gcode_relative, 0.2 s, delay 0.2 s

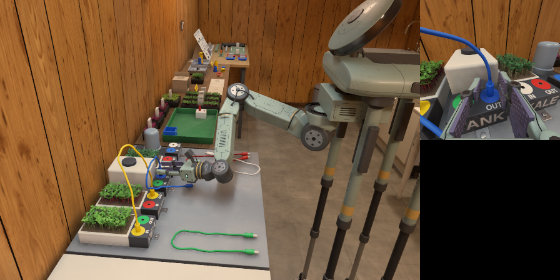R 822 105 78, 95 -26 -19, -26 -96 -2, 34. Base. Camera 560 1157 751, 7 -89 -45, -100 -9 2

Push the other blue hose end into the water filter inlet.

G91 G1 X-9.0 Y2.4 Z3.5
